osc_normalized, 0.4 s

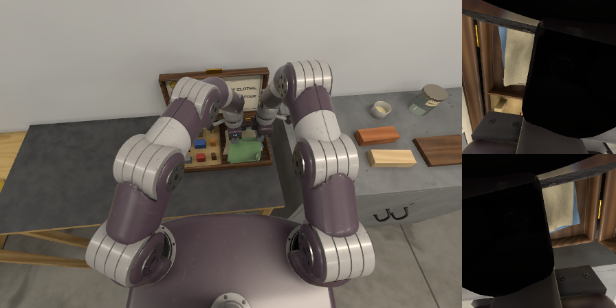R 521 -120 78, 0 3 -100, 100 9 0, 4. L 511 -15 78, 1 -4 -100, -99 -11 -1, 4. Base. Head 0 60. Camera 11 -1 839, 49 0 -87, 0 -100 0

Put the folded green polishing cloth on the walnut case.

[0.173, 0.017, -0.086, 0.000, 0.000, 0.000, 1.00, 0.172, 0.019, -0.086, 0.000, 0.000, 0.000, 1.00, 0.000, 0.000, 0.000, 0.000, 0.000]
